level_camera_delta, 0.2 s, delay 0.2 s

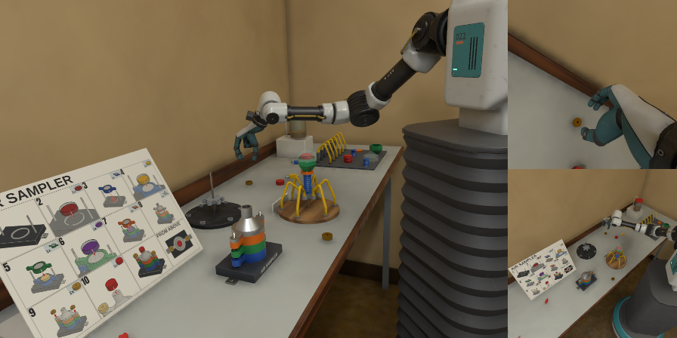R -49 342 1363, 0 100 0, -82 0 57, 44, tips 15 17 124, 24 77 126, 7 77 125, -10 40 66, -22 39 59. Base. Camera 461, -2 28 96, 100 7 0

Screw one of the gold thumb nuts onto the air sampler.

R498564518500487500501t500500500i500500500m500500500r500500500l500500500 B500500500
